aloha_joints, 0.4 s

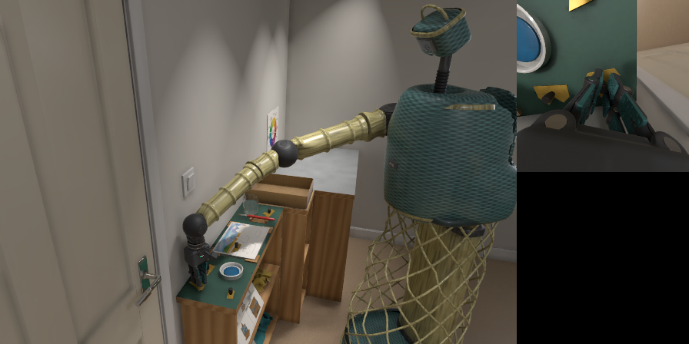R joints 79 1 71 36 99 71 -89, 972 31 44, 0 -1 -100, 83 55 -1, 11. Torso joints 795. Camera 1033 1161 944, -23 -89 -38, -97 24 1
[1.380, 0.019, 1.246, 0.620, 1.725, 1.231, -1.552, 0.10, 0.795]

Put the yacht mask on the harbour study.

[1.451, 0.153, 1.236, 0.870, 1.712, 1.231, -1.440, 0.00, 0.795]
